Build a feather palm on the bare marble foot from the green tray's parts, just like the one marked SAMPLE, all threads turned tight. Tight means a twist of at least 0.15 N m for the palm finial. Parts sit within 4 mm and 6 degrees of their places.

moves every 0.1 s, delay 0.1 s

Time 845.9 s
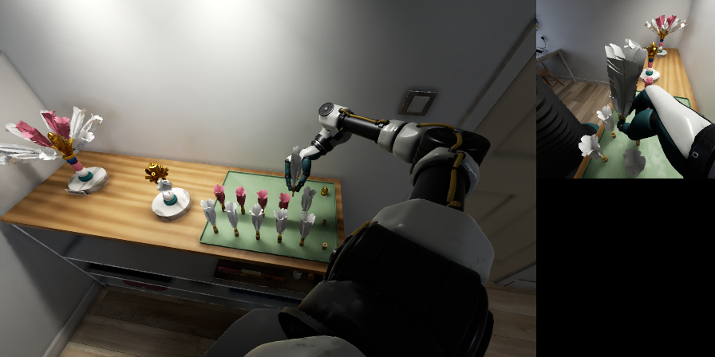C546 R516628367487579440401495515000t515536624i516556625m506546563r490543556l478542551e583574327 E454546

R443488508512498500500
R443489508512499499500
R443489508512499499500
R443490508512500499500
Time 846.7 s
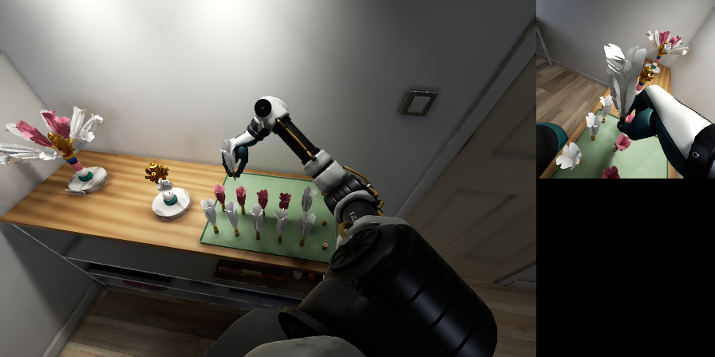C546 R469621375491595470401493510000t515536624i516556625m506546563r490543556l478542551e541605329 E454546

R443491503514501498500
R444492502514501498500
R444493501514501498500
R444495500515501497500
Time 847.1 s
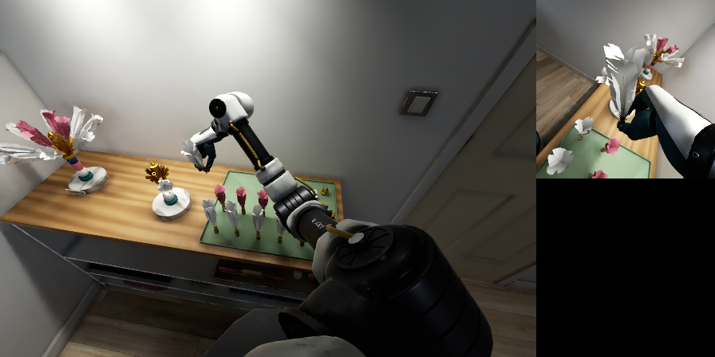C546 R449618377493599486401494509000t515536624i516556625m506546563r490543556l478542551e512607324 E454546

R444498498516501497500
R444501496516501497500
R445507494517501496500
R447514492517501496500
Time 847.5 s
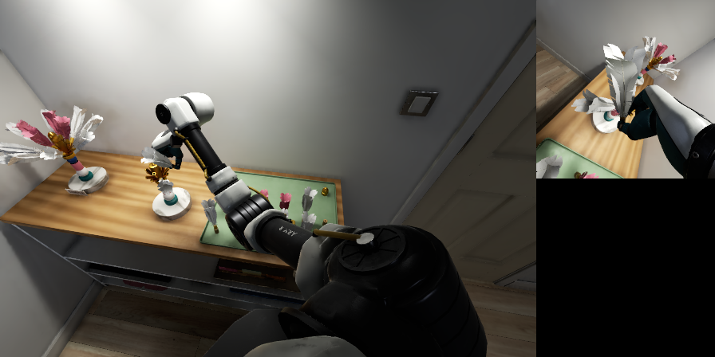C546 R426618378497600507401496510000t515536624i516556625m506546563r490543556l478542551e489603313 E454546

R453522489517501496500
R462527488516501496500
R472527489514501497500
R483522492510501498500
